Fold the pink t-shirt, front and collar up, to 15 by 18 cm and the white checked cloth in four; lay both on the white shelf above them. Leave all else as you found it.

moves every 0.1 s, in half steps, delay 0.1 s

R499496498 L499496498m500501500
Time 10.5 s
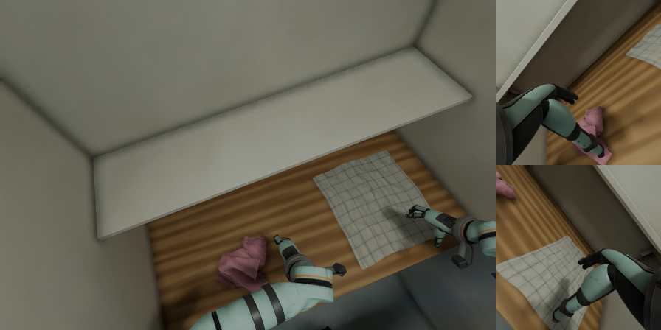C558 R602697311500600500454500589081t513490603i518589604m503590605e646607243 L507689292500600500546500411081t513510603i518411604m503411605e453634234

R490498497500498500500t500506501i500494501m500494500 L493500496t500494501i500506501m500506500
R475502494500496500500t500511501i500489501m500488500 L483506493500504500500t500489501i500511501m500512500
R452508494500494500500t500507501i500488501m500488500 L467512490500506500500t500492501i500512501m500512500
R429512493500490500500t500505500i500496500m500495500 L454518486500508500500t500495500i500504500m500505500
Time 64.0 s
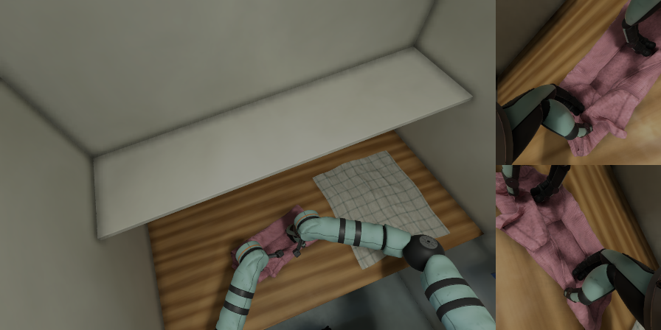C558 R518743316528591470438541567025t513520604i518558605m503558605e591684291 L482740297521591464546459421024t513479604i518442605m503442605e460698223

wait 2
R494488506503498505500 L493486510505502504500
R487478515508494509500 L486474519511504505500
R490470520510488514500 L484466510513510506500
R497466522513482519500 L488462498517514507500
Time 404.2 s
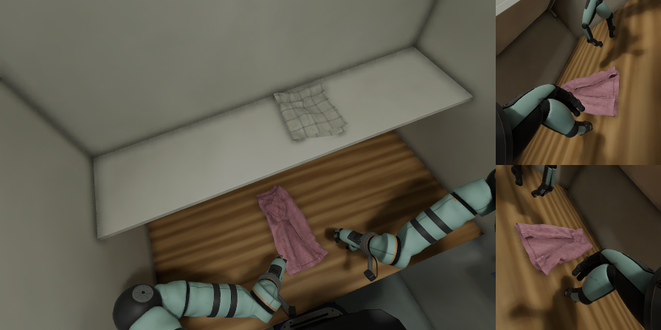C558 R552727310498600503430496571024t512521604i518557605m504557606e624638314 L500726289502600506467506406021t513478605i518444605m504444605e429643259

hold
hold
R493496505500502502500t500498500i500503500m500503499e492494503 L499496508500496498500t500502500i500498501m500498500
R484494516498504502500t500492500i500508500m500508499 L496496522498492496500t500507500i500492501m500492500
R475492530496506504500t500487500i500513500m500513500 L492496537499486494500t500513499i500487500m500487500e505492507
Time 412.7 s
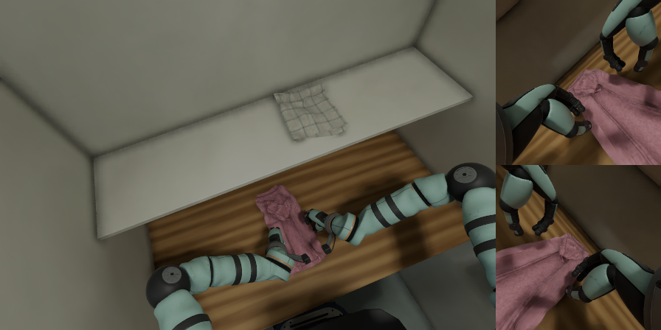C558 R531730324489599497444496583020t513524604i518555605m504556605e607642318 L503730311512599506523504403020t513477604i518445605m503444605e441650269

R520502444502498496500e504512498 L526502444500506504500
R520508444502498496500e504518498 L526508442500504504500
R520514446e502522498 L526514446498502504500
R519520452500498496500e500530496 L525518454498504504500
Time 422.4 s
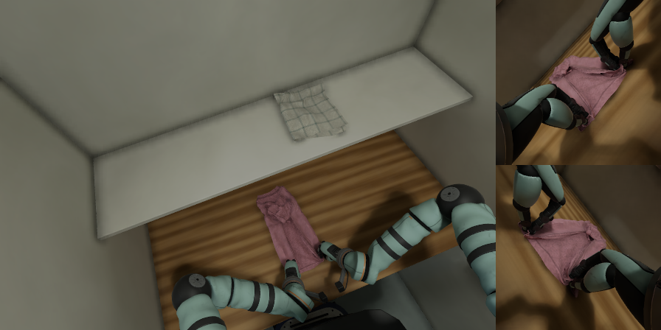C558 R539747305494600500442497581000t512537605i521543605m504542606e608660314 L512747292508600505518504402000t511465605i518461604m505457605e448667267

R500482500 L498482502
R498468504 L498468504
R495456506 L497458506
R495454510500498502500m500491495e501460510 L495456510m499508496e491464509
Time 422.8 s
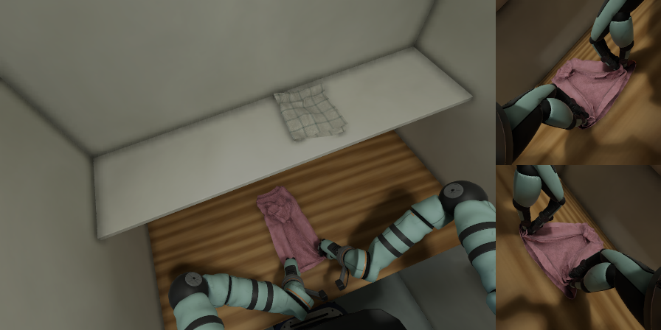C558 R539741306494600500442497582000t512537604i521543605m504542606e609655315 L511741293508600505518504402000t511465604i518463604m505457605e446664268

R493458511 L493458513
R490460515t503522490 L490460517
R490460521 L490460521
R489460525 L489460525
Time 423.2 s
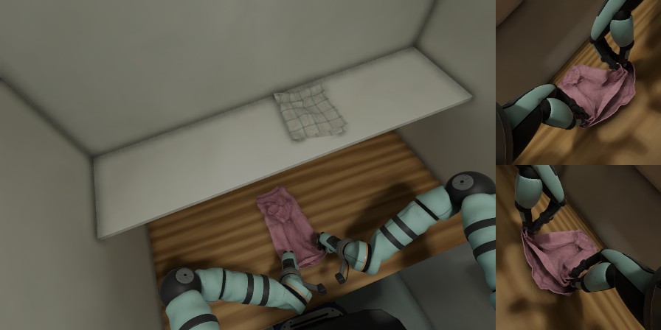C558 R537732310493600500442496581000t512538604i521543605m501541605e609647317 L509732297508600505518504402000t510463604i517464603m503457605e444656269

R487462527 L489464529e493458507
R487468531i495488494 L487468531
R487474531e488468503 L487472531
R485476533i498486494 L487476533
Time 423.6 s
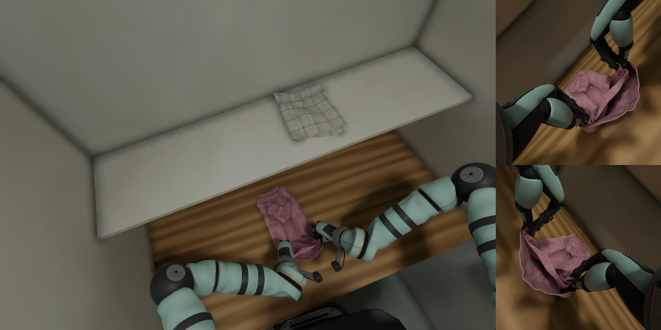C558 R534725317493600500442496581000t510540604i515546606m501542606e608639318 L506725304508600505518504402000t510463604i517464603m503457605e442648270

R484480535i502484493 L484480535
R484482535 L484484537
R484482537 L484484539
R482484538 L482484538
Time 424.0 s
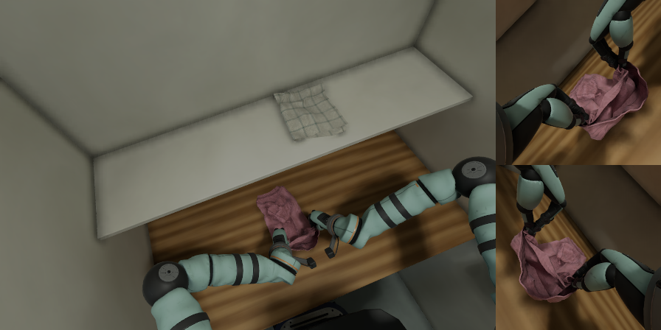C558 R530722325493600499441497581000t509539604i515546606m501542606e606635318 L503722313508600505518504402000t510463604i517464603m503457605e441643270

R482488538 L482486538
R484490539e478486502 L484488541e504484504
R484492539 L484492541e507486507
R484496539 L482498538
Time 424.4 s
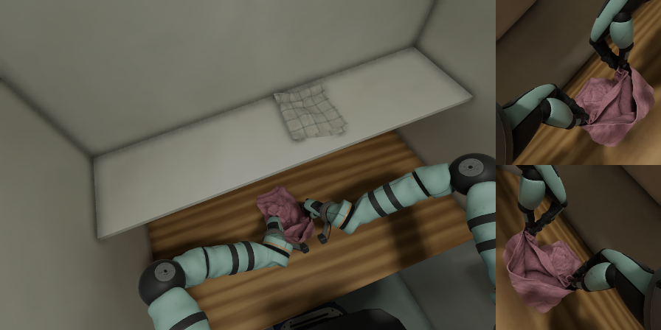C558 R526720335493600499442497581000t510539604i515546606m501542606e602632318 L499720322508600505518504402000t510463604i517464603m503457605e441640270

R484500539 L482500536
R484506537 L484504537
R484510537 L484508539
R484512537 L484514539
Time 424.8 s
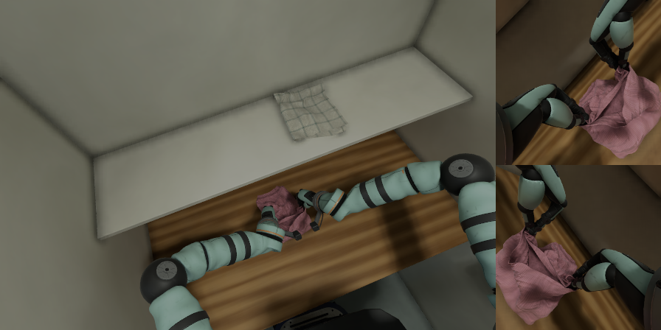C558 R522722343493600499442497581000t510539604i515546606m501542606e597633318 L495721331508600505518503402000t510463604i517464603m503457605e442641271

R484514537 L484516537
R486518537 L484516535
R486518535 L484518535
R487518531 L485520533e521512512
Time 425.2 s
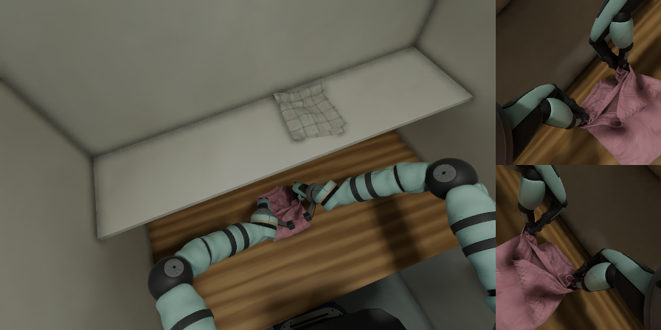C558 R518726352493600499441497581000t510539604i515546606m501542606e591637318 L491726340508600505518503402000t510463604i517464603m503457605e444644272

R487520529 L487520531e521514512
R487524529 L487522529
R489528529 L487526527
R489528525e455526489 L489528527
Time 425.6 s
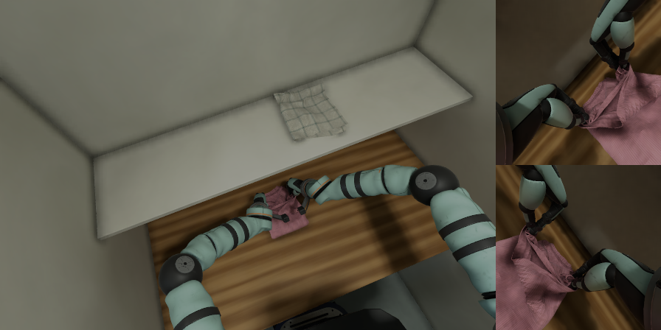C558 R515733360493600499442497581000t510539604i515546606m501542606e584642317 L488733348508600505518503402000t510463604i517464603m503457605e448648274

R490532523e453530485 L489532525
R490530521e465542484 L490532521
R494530515e477548486 L492530515
R497522510e485540488 L497520512
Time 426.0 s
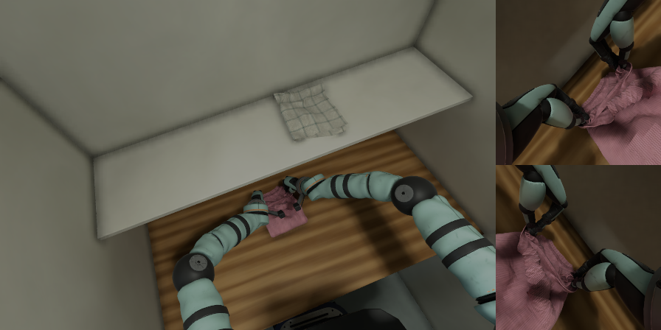C558 R513740364493600499441497581000t510539604i515546606m501542606e577650314 L486740353508600505518504402000t510463604i517464603m503457605e454654276

R500512504e491528493 L499514506
R500504500e496516496
L500498498
hold
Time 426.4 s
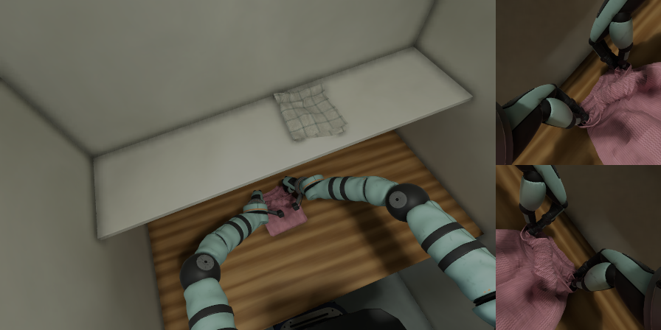C558 R512742366493600499441497581000t510539604i515546606m501542606e576654313 L486742354508600505518504402000t510461603i517465603m502456606e455656276

hold
hold
hold
R505496492
R507496493
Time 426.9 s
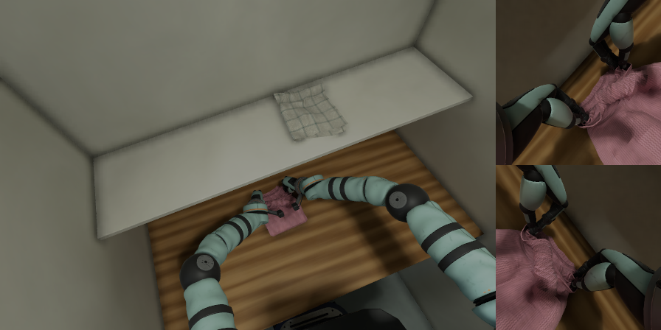C558 R513742365493600499442496581000t510540604i515546606m501542606e577653313 L486742354508600505518504402000t510461603i517465603m502456606e455656276

hold
hold
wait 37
R500498496 L500498498
R500498500500500498500t505515493i501487494m503493496 L498500502t505486493i499507496m501506496
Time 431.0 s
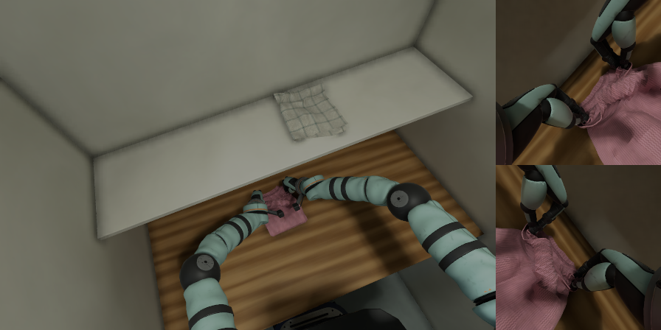C558 R513742366493600499441497581000t509540604i515546606m501542606e577654313 L485742354508600505518504402000t510461603i517465603m502456606e455656276

R498498504t504501498i502497497m502501498 L498500504t504499498i500495501m501498498
R497498506t503488501i502506500m501510500 L495500506498500500500t503512501i501485503m501491500
R497498506t503485501i502509500m501512499e497524492 L495500510t503516502i501482502m501490500
R497498506t503484501i501509500m501511499e499526492 L497498508t504518503i501480502m501492500
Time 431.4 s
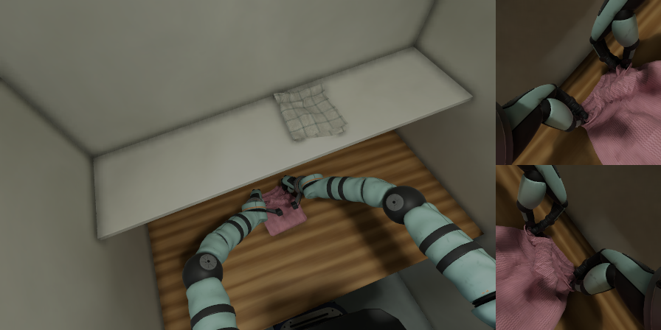C558 R512743368494600499441497581007t512531604i517551605m503550605e575656312 L484743356508600504518503402005t511468603i518454605m503448605e458657277

R502498504t501492500i501504500m501505500e497518494 L500496504t503511501i500488500m500496500
R502496500t500498500i500501500m500501500e496512496 L500496502t501503500i500497500m500499500
R500496498e498508496 L500496500t500499500m500501500
Re498506498
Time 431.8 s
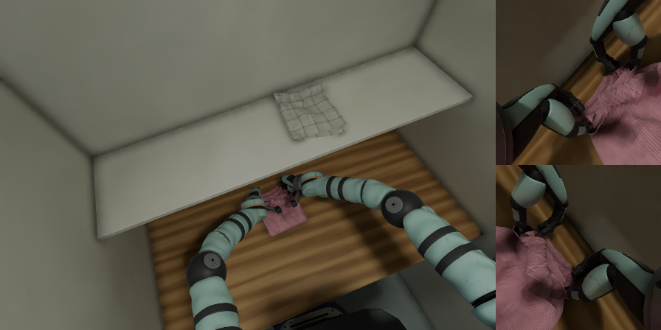C558 R511743369494600499441497581019t513524604i518555605m504555605e574658311 L484743357508600504518503402020t513477605i518444605m503445605e459657277

R501496494500502500500 Li500501500
hold
R503496494
hold
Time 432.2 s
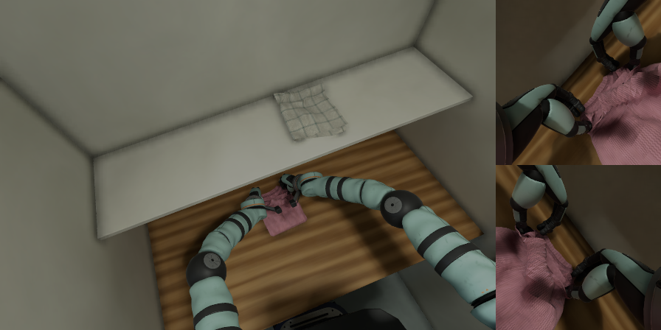C558 R511743369494600499442497581019t513524604i518555605m503555605e574658311 L484743357508600504518503402019t513476605i518445605m503445605e459657277

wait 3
R500494496 L500496496
hold
R503494494
hold
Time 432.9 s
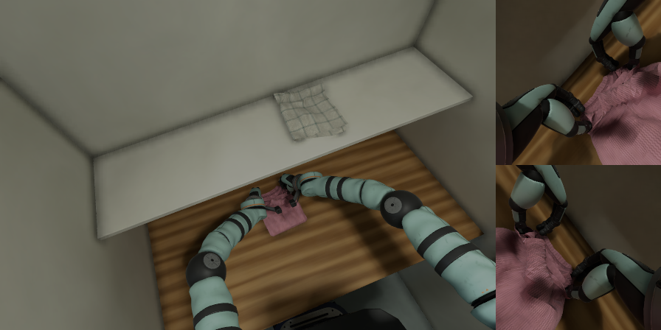C558 R511743369494600499442497581019t513524604i518555605m503555605e574658311 L484743357508600504518503402019t513476605i518445605m503445605e458657277

hold
R500494500 L500496500
R499494506 L497494506502500500500
R499490506 L497488510
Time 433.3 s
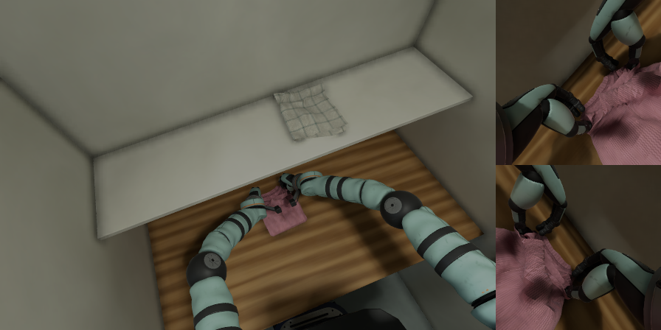C558 R511743370494600499442497581019t513524604i518555605m503555605e574659310 L484743358508600505518503402019t513476605i518445605m503445605e459657277

R499484506502498502500 L499484508
R500476504 L500478504
R502470498 L500472498
R503468494 L500470496
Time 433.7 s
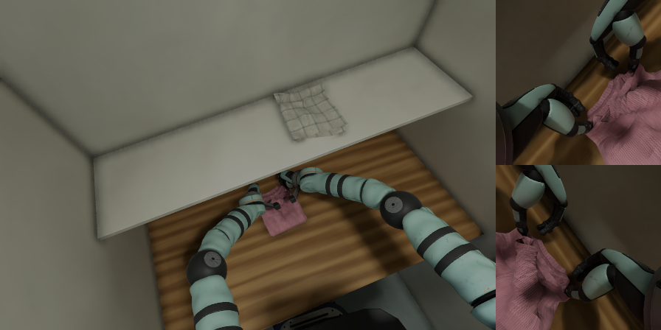C558 R510739372493600500441496581019t513524604i518555605m503555605e575657311 L483739360508600505518504402019t513476605i518445605m503445605e458655278

R503470492 L501470494
R503472492 L503474492
R503474492 L503476494
R505480490 L503480494
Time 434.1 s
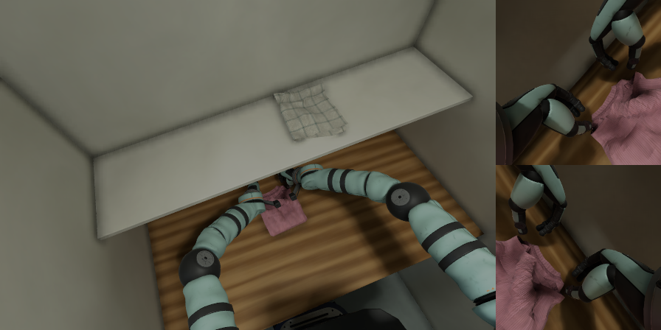C558 R510733371493600500441496581018t513524604i518555605m503555605e577651313 L483733359508600505518504402019t513476605i518445605m503445605e456651278

R505486490 L503486494e502488502
hold
hold
hold
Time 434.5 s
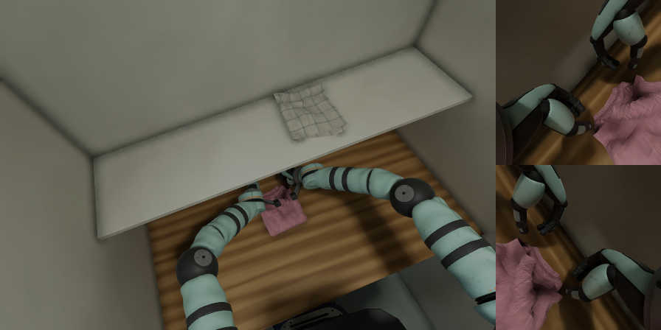C558 R511732371493600500441496581018t513524604i518555605m503555605e577649314 L483732359508600505518504402019t513476605i518445605m503445605e455649278

R500496496 L500496496
hold
hold
R503494492498502500500t500497500i500503500m500503500 L502494496t500503500i500497500m500497500
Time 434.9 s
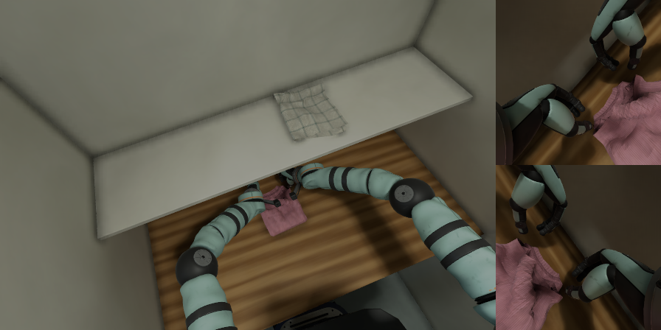C558 R511732371493600500441496581018t513524604i518555605m503555605e577649314 L483732359508600505518504402019t513476605i518445605m503445605e455649278

R501492490496502500500t500491500i500508500m500508500 L504492496498500500500t500508500i500492500m500491500
R499488488494502499500t500490500i500509500m500509500 L504490496496502502500t500509500i500491500m500491500
R499486486492504501500t500493500 L504488496494502501500
R499486486492504501500 L506488497492502499500m500497500
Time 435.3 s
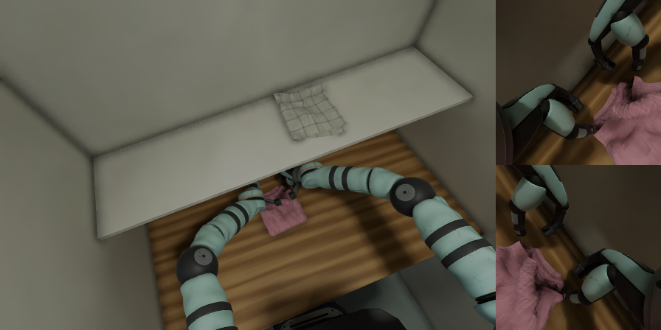C558 R510730369493600495443500582036t513515605i518564605m503564605e578648314 L484730359507600502517501402036t513485605i518436605m503437605e456647278

R497486486492502501500 L506490497494502499500
R499488488494502501500 L504490496496500502500
R501492492 L502492496496500502500
hold
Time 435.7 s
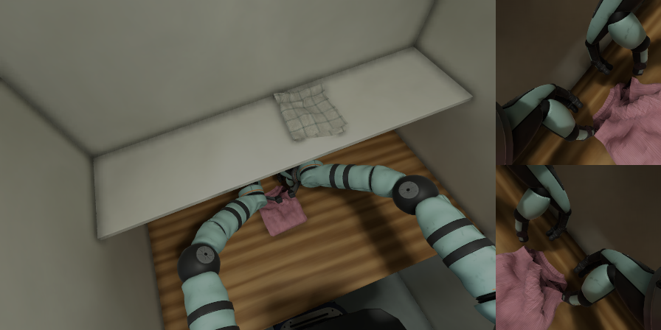C558 R510729367492599491445503583038t513514605i518564605m503565605e579647315 L485729359507600498517497401038t513486605i518436605m503435605e457646279

hold
L502498496
R501510494498500500500e516542502 L502510496e485546490
R501528494e532586503 L502528496e470594479
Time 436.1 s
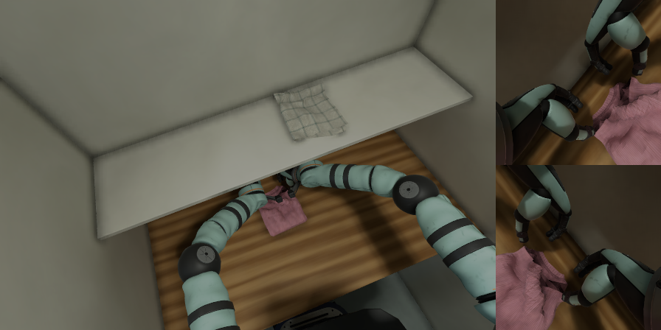C558 R510730367492599490444504583038t513514605i518564605m503565605e580650315 L485730358507600498517496401038t513486605i518435605m503435605e456649278

R502538496e536608502 L500538498e472616477
R502532500e530604497 L496532500e480612478
R502520500e519588492 L498520498e490596477
R502502498e509562487 L500502498e502568480
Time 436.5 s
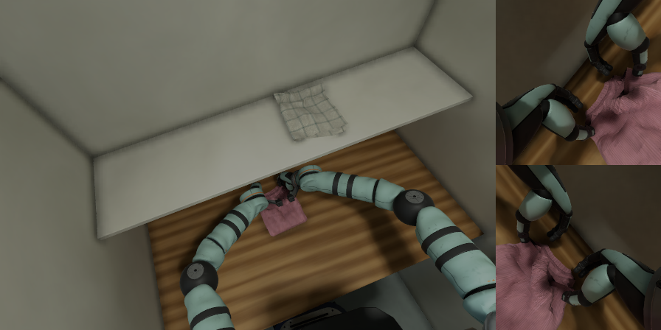C558 R510738367493599490445505583038t513514605i518564605m503565605e587672315 L485738359507600497517496401038t513486605i518435605m503435605e451673273

R502492496502502502500e499528488 L500494496e507532489
Le508510497
L500498496
hold
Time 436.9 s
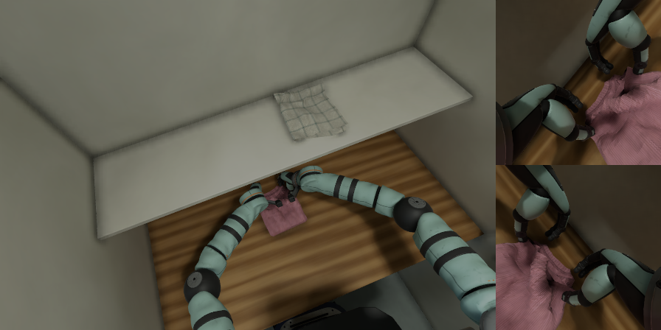C558 R510737367492599491445503584038t513514605i518564605m503565605e588676313 L485738358507600498517496401038t513486605i518435605m503435605e451677271

hold
R498500498 L500502498
R498504498 L500506498
R500508498500498500500 L500510498
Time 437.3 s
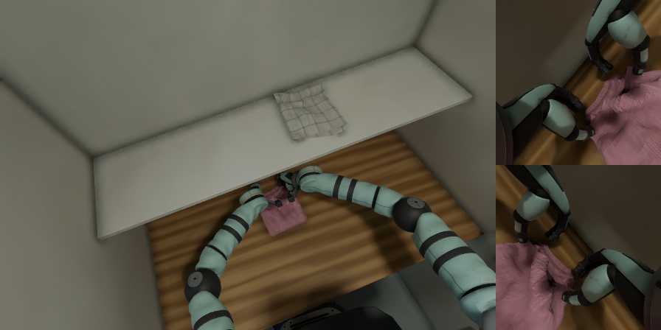C558 R510738367492599490445504584038t513514605i518564605m503565605e587676313 L485739359507600498517496401038t513486605i518435605m503435605e452678271

R500510500 L500512498
R498512504 L500512502
R495510506 L500510504
R495508510 L497508506
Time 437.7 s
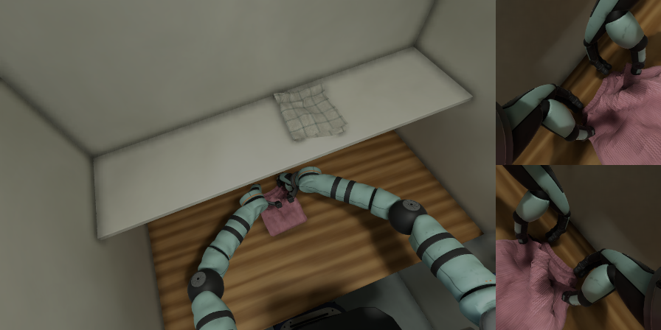C558 R509741369492599490445504583038t513514605i518564605m503565605e584677312 L485742359507600498517496401038t513486605i518435605m503435605e454679272

R495508510 L497506508
R497508510 L497506508
R497510508 L497506508
R498512504 L497508506
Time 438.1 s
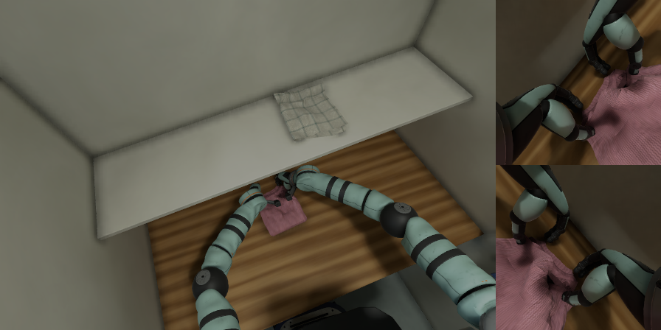C558 R507744372492599490444504583038t513514605i518564605m503565605e578678310 L484745362507600497517496401038t513486605i518435605m503435605e457680273

R500510502 L500508502
R500506500 L500506500
R502504498 L500502500
Lt499499500
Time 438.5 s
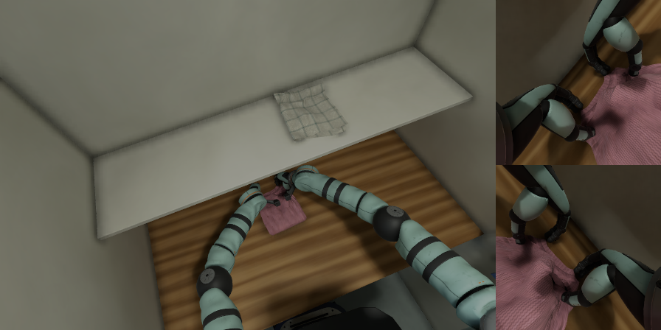C558 R507746372492599490444504583039t513513605i518564605m503565605e574678308 L483746362507600498517496401039t513487605i518435605m503435605e459680274

L500502498
Rt500502500
hold
hold
R500502498 Lt499498499
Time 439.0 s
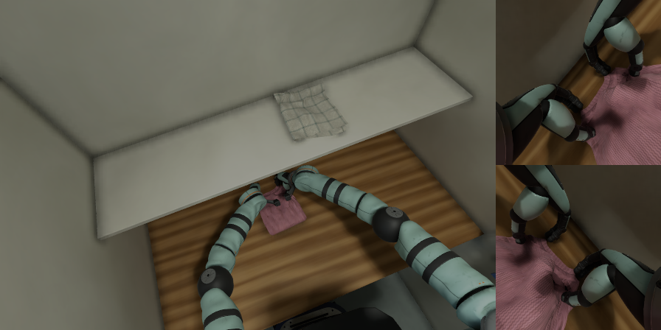C558 R507746372492599490445504583039t513513605i518564605m503565605e574678308 L483746363507600497517496401039t513487605i518435605m503435605e459680274

Rt499503500
L500502498t499497499
hold
Lt499497500
Rt499504500
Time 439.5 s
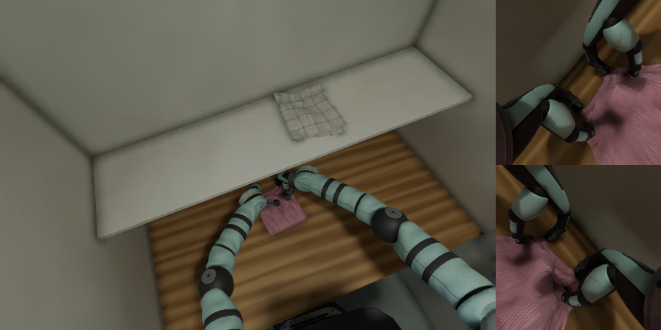C558 R507746372492599490445504583039t513513605i518564605m503565605e573678308 L484746362507600497517496401038t513486605i518435605m503435605e459680274

hold
hold
Lt499497501
Rt499504499
hold
Rt499504499
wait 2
Rt500503500i500499500m500499500 Lt500495499m500501500
R502502496t500505500i500496500m500495500 Lt500493499i500504500m500505500
hold
R500504498i500495500m500495500 Lt500495500i500504500m500505500
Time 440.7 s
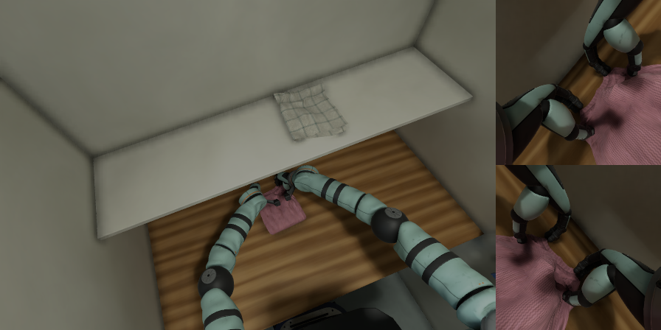C558 R507746372492599490445504583034t513516604i518562605m503562605e573678308 L483746362507600497517496401033t513483605i518437605m503438605e459680274

R500504498i500496500m500495500 Lt500496500i500504500m500505500
Rt500499500i500496500m500495500 Lt500496500i500504500m500505500
Ri500496500m500495500 Lt500495500i500504500m500505500
R502502498i500496500m500495500 Lt500495500i500504500m500505500
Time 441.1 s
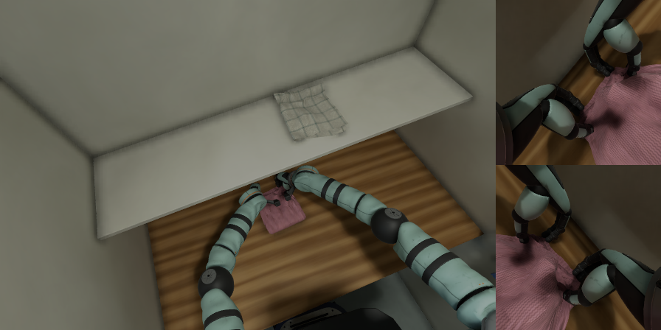C558 R507746372492599490445504583028t513516604i518557605m503556605e572678308 L483746362507600497517496401026t513481605i518442605m503444605e459680274

Ri500496500m500495500 Lt500494500i500504500m500505500
Ri500496500m500495500 Lt500493499i500504500m500505500
R500504496i500496500m500494500 Lt500493499i500504500m500505500
Ri500495500m500494499 Lt500493499i500504500m500505500
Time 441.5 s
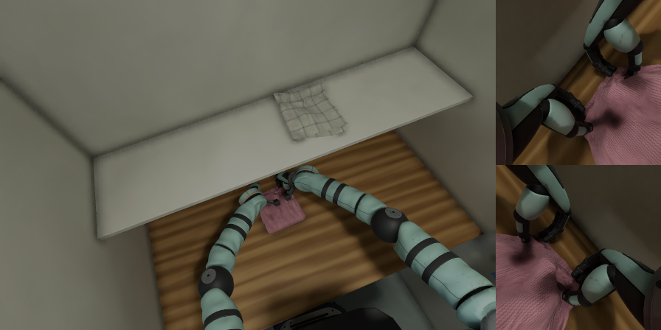C558 R507746372492599490445504583024t513515604i518552605m503551606e573678308 L483746363507600497517496401017t513478605i518447605m503450605e459680274

Ri500495500m500494499 Li500504500m500505500
Ri500495500m500494500 Lt500494500i500504500m500506500
R502502496i500495500m500495500 Lt500499500i500505500m500506500
Ri500494500m500495500 Li500505500m500507499
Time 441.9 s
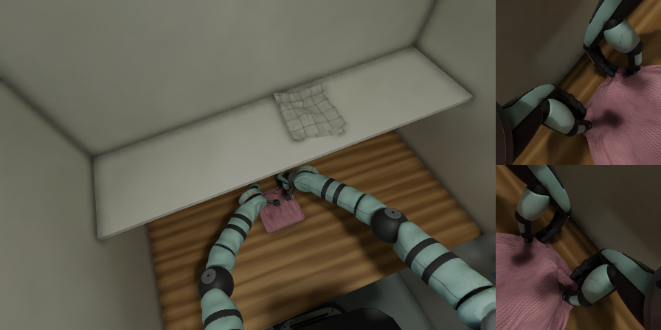C558 R507746372492599490445504583018t513515604i518547606m503544606e573678308 L483746362507600498517496401009t513475605i518452605m503455606e459680274

Ri500494499m500494499 L500504498i500505500m500506499
R500504496i500493498 Li500505499
Rt500509499m500497498 Li500505499
R502502496t501520497i499490496m501495497 Li500504499
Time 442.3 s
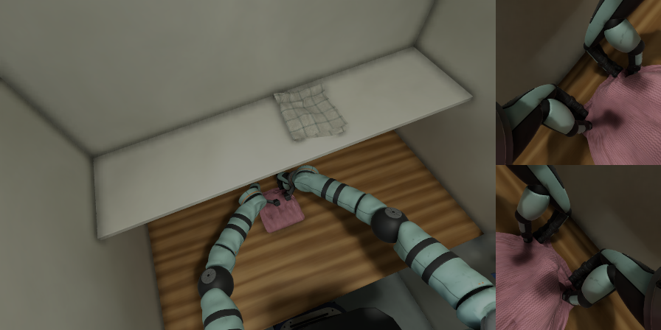C558 R507746372492599490445504583011t513515604i518539604m503540605e573678308 L483746363507600498517496401004t513476605i518458605m503461606e459680274

Rt502529492i498486493m501492495 Li500503499
Rt502528491i497485492m501490495 Lt500489498i499503499m501504498
Rt502526491i497485492 Lt501479493i498509496m501507496
R500504498 Lt503471488i498515492m501510494
